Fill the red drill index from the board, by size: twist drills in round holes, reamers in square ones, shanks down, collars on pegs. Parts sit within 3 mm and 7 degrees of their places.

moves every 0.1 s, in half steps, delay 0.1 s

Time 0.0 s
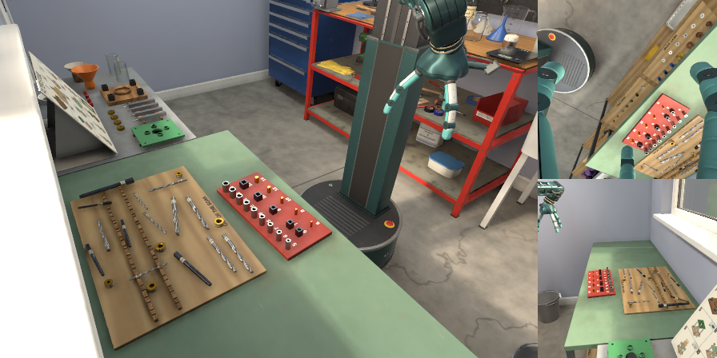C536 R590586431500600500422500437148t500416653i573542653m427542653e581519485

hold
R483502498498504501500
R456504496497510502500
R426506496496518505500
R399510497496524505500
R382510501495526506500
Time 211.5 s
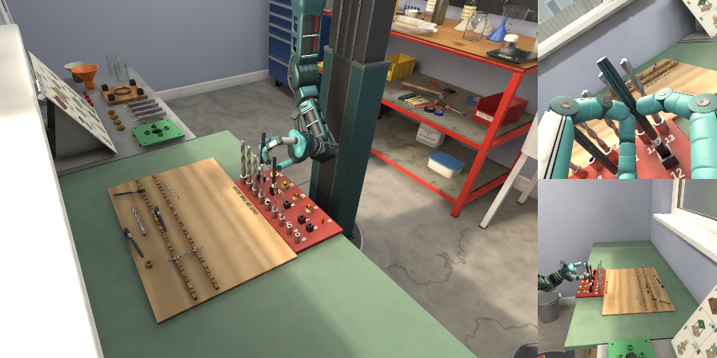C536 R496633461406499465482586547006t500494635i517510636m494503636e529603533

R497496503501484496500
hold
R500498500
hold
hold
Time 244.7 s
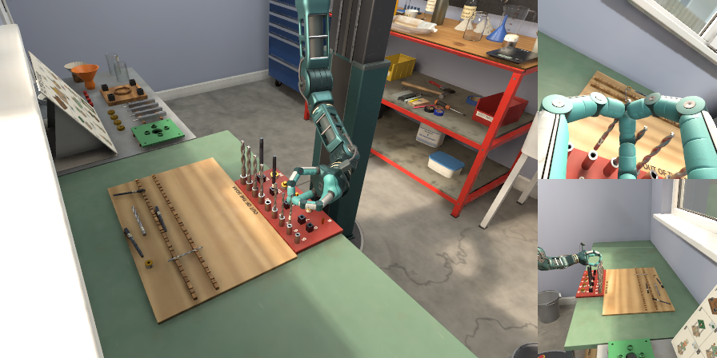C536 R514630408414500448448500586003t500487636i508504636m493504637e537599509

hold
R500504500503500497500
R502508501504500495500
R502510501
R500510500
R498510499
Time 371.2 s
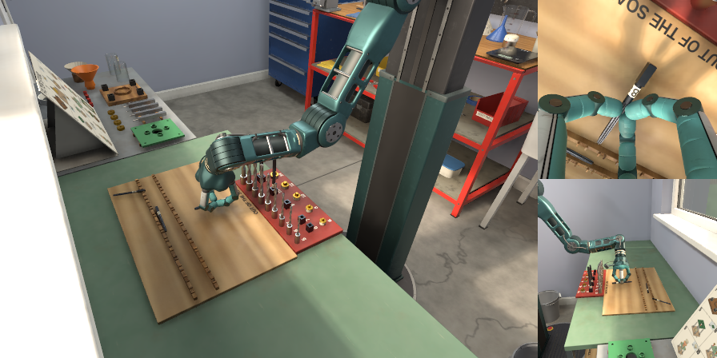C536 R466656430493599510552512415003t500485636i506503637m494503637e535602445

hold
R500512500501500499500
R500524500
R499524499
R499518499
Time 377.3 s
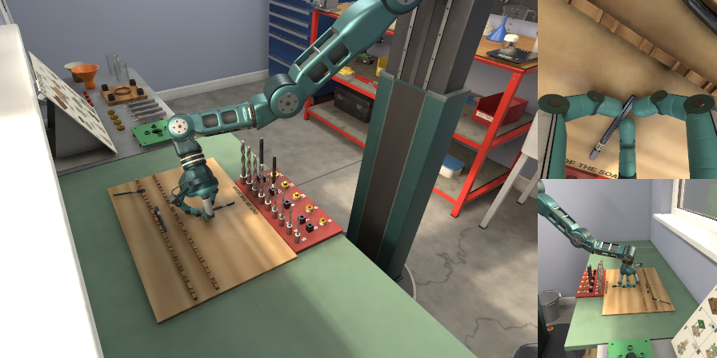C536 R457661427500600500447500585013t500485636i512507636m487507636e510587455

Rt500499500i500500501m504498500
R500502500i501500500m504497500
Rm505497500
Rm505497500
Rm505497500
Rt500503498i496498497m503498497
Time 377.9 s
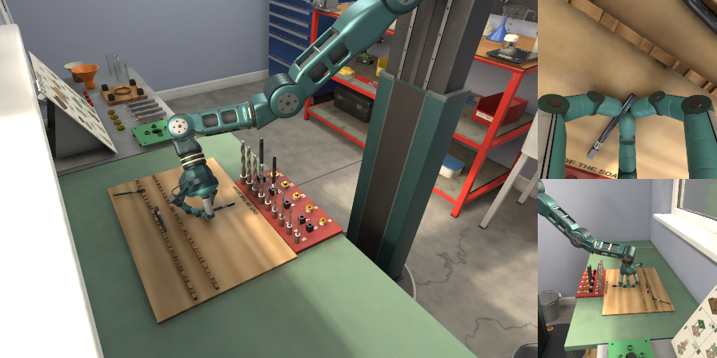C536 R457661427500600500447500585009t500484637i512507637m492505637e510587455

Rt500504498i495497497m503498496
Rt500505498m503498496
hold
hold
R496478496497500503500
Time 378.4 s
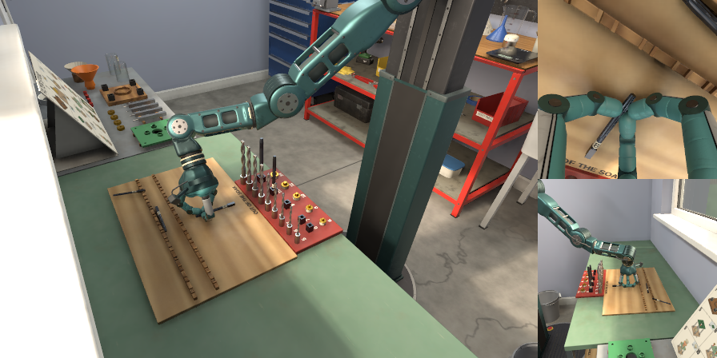C536 R457661427500600500447500585006t500485636i509505635m493504636e510587455

R492454486491498508500
R485440467478496524500
R484438449467494540500
R489436433454494556500
R495432425445492567500
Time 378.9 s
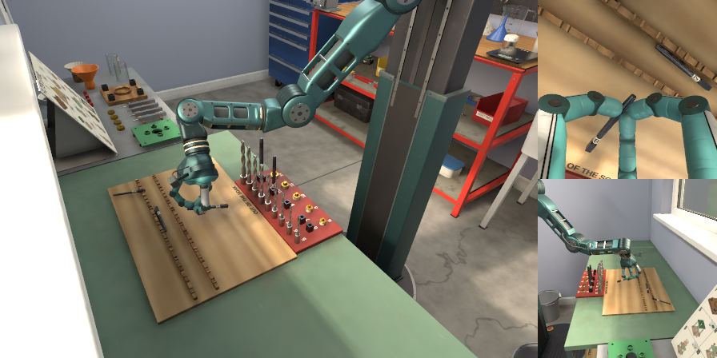C536 R453649418479596481444504583006t500485636i509505635m493504636e518594457

R506424434442494575500
R517416448442500578500
R529408475446508579500
R538402502453516578500
R543410528462522570500
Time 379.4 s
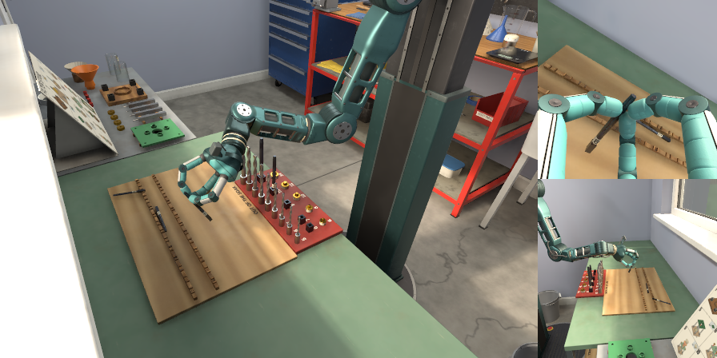C536 R456625404428543445441504580006t500485636i509505635m493504636e547609463

R540426542470526556500
R530448543481524541500
R520466536490520527500
R509484521494512514500
hold
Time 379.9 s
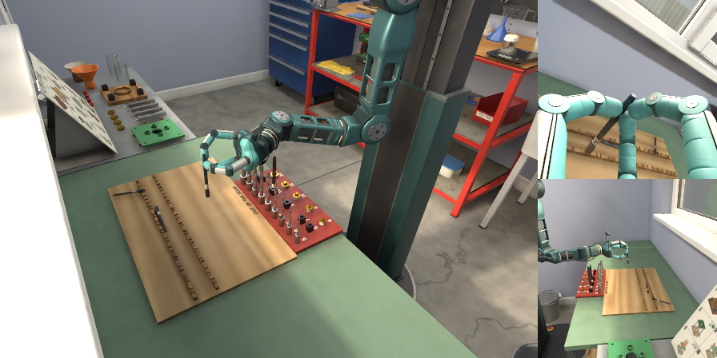C536 R464609414410501457457500590006t500485636i509505635m493504636e572613469

hold
R500500500
hold
B499500501
B495500508
B486500521
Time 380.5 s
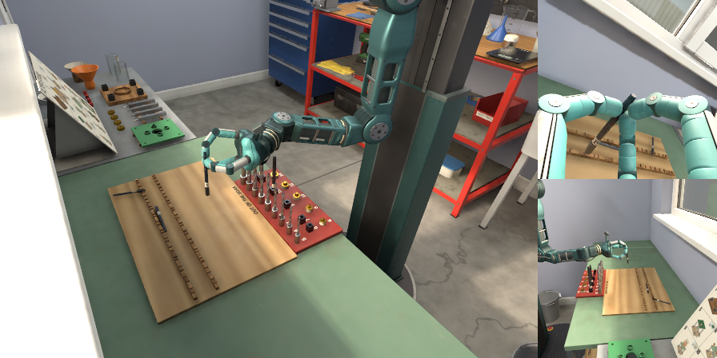C536 R464608414410500457457500590006t500485636i509505635m493504636e573613469

B476499536
R507496502 B466498550
R508496501 B459498561
B453497568
B450497573
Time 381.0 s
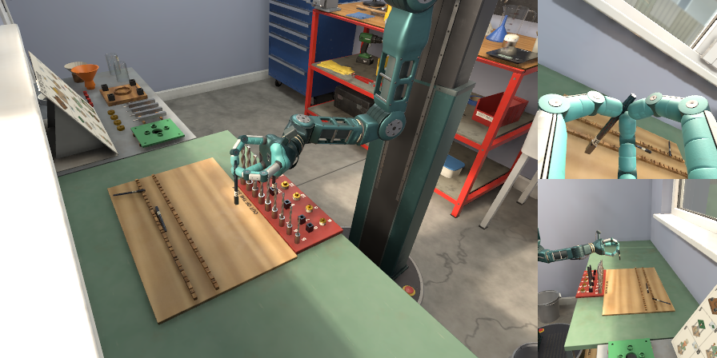C536 R485609405417500445445500583006t500485636i509505635m493504636e586613475

B449496574
B450497573
B453497568
B459497560
B466498550
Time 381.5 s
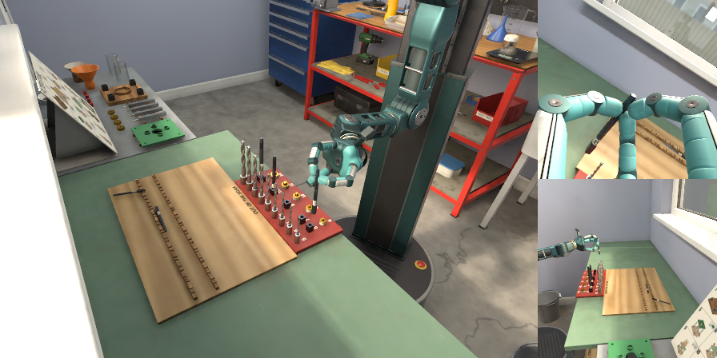C536 R529608399434500425425500566006t500485636i509505635m493504636e607613492

B475499535
R495502497 B485499520
hold
R495502497
hold
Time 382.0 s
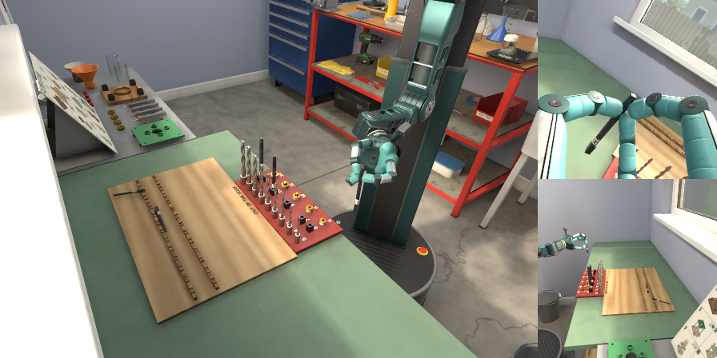C536 R548608400443500418418500557006t500485636i509505635m493504636e615613502

hold
hold
R479508517500506500500 B500500500
R453520534500514500500
R428530552500520500500
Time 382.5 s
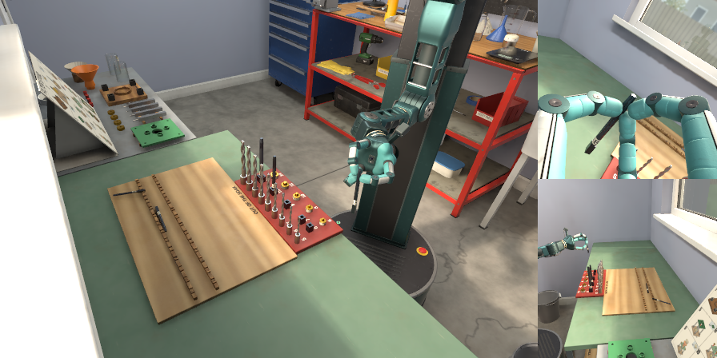C536 R546609400442500418418500558006t500485636i509505635m493504636e614613501

R416538568500526500500
R411542583500530500500
R413544591500532500500
R423544591500530500500
R438544583500526500500
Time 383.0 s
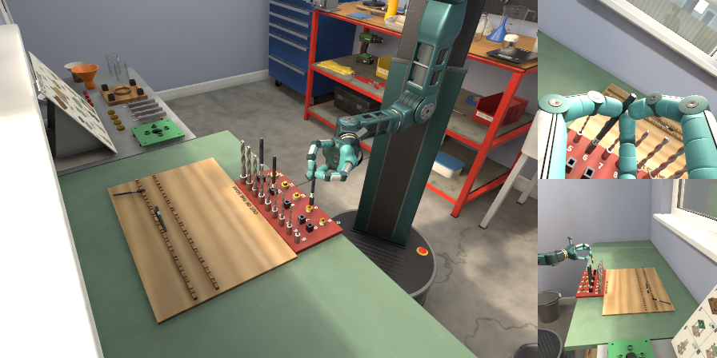C536 R524619420425500434434500575006t500485636i509505635m493504636e614613500

R456540564502522500500
R472532546502516500500
R487518524500508500500
hold
hold
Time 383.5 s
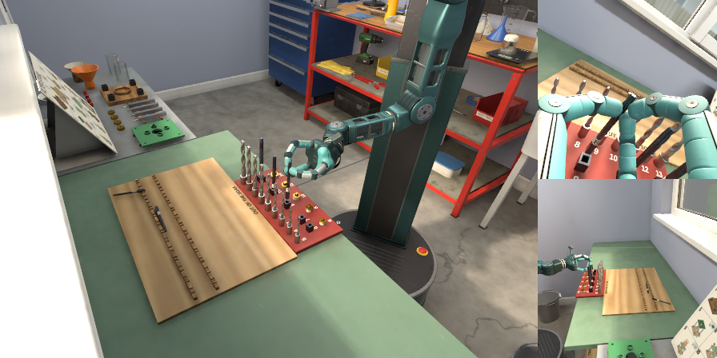C536 R513628435415500447447500585006t500485636i509505635m493504636e614613500

hold
hold
R501506496510502498500
R500512492517504496500
R501512494514504497500
R501510498
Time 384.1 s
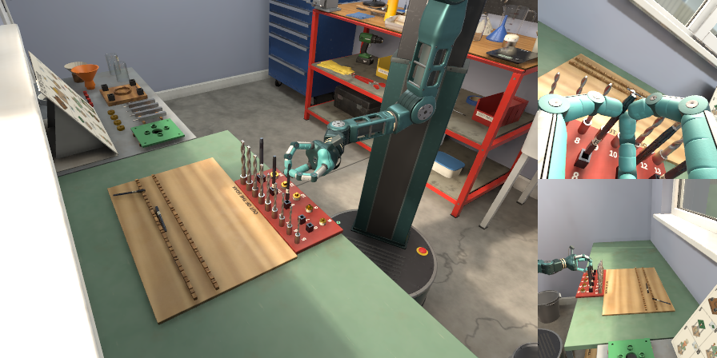C536 R513630434414504448448495585006t500485636i509505635m493504636e614613500

R500510500
R500510500
hold
R500502500
Rt500504498i497498497
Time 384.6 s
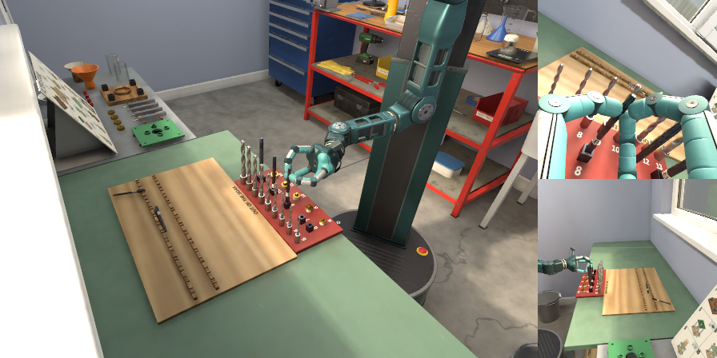C536 R513632434414506449449494586006t500485636i509505635m493504636e614613500

hold
hold
R500504500
R500508500
R500512500
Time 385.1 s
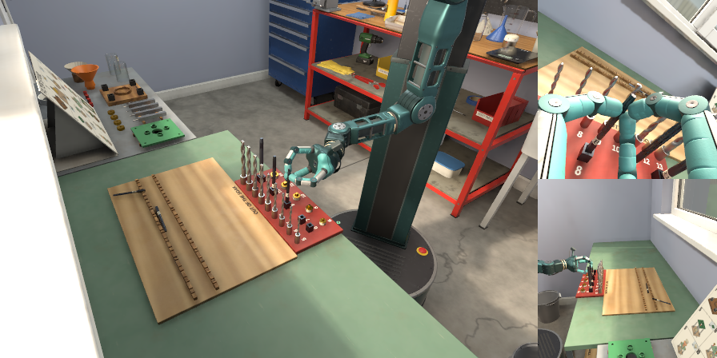C536 R513633434414506449449494586006t500485636i509505635m493504636e614613500

R500512500
R500512500
R500510500
R500508500
R500504500
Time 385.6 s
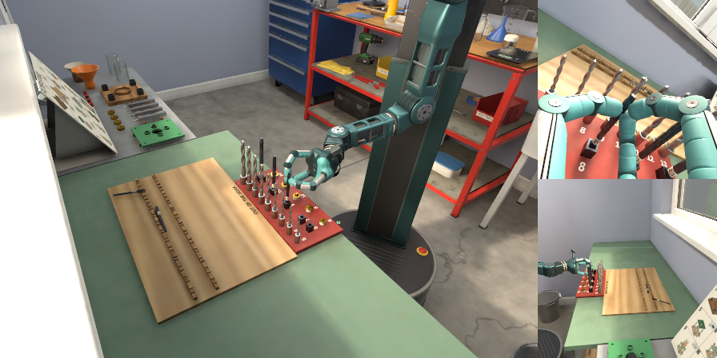C536 R513636434414506449449494586006t500485636i509505635m493504636e613613499

hold
hold
Rt500502499i498499498m502499498
Rt500501500i499500500m501500500
Rt500499500i501500500m499500500
Rt500498500i502501500m498501500
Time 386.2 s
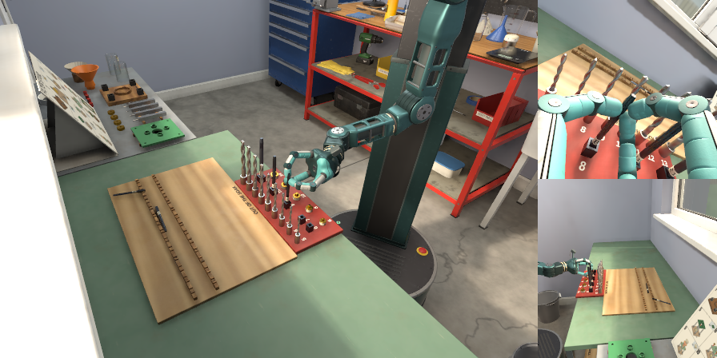C536 R513636434414506449449494586006t500484637i509505635m493504636e613613499

Rt500498500i502501500m498501500
Rt500497500i503502500m497502500
Ri504502500m494503500
R500502500t500499500i504502501m494504500
Rt500501500i503502501
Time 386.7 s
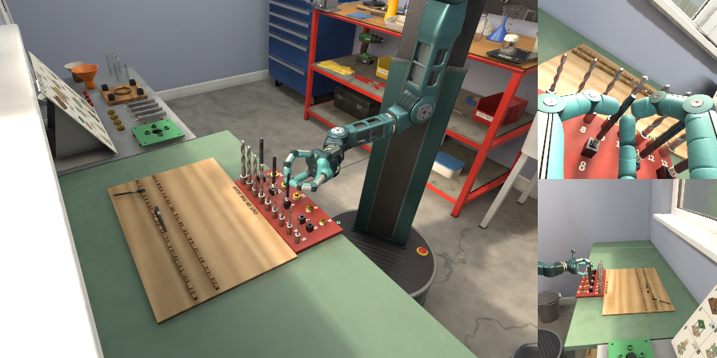C536 R513636434414506449449494586015t500481637i512507635m489507636e613613499

R500500500
hold
hold
R524492515
R550480529500498500500
R567466531499494496500
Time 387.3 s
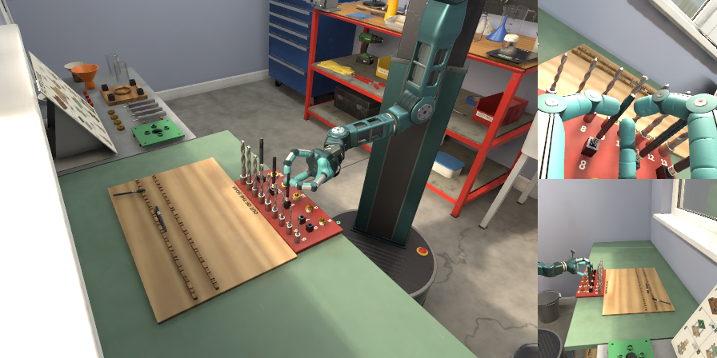C536 R514636435414506449449494586019t500482637i515508636m485509636e615613500

R567458515499488488500
R539474464504474466500
R502498413513464443500
R481510398525468432500
R477514407536478428500
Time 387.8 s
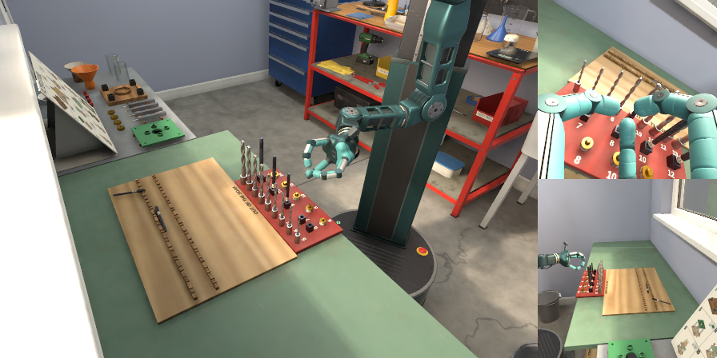C536 R527630431428527436435505576019t500482637i515509636m485509636e619612501

R470504419544494428500
R461486425551510430500
R459452425552528434500
R461422425553542438500
R474394426545550448500
